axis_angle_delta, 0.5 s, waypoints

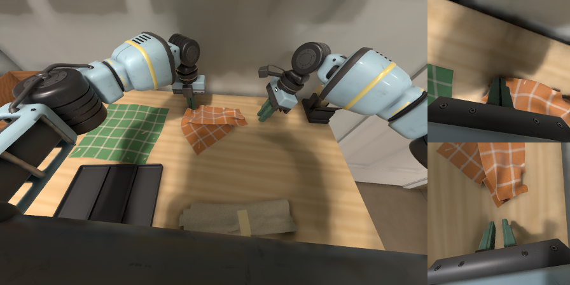R 605 -130 47, -4 34 -94, 99 11 0, 16. L 665 132 18, -1 0 -100, 6 -100 0, 2. Base. Head 5 55. Camera 207 6 432, 57 5 -82, 9 -100 0

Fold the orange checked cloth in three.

right position: -0.8 3.1 -0.9; rotation: -0.70 -0.10 0.71 9.7; gripper: 0.0
left position: 0.0 0.0 0.0; gripper: 0.0
base: 0.0 0.0 0.0
